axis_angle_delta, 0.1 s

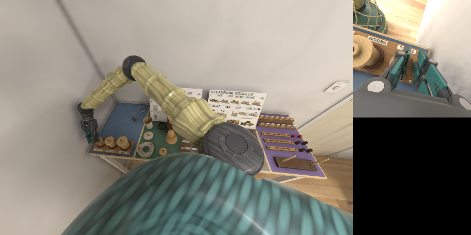R 802 17 89, -36 45 -82, 82 58 -4, 18. Base. Camera 98 -59 850, 38 -47 -79, -78 -63 0

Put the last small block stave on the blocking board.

position: -0.1 0.1 -0.4; rotation: -0.85 -0.37 0.38 0.1; gripper: 1.2
base: 0.0 0.0 0.0
